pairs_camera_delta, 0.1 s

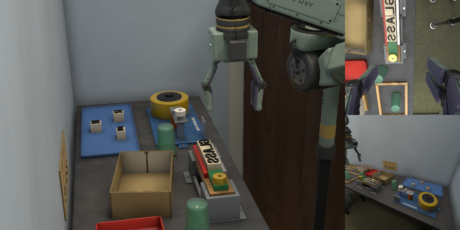R 118 -25 1130, 4 92 38, 99 -8 9, 80. Base. Camera 649, -4 -92 -38

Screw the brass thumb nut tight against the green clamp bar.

done
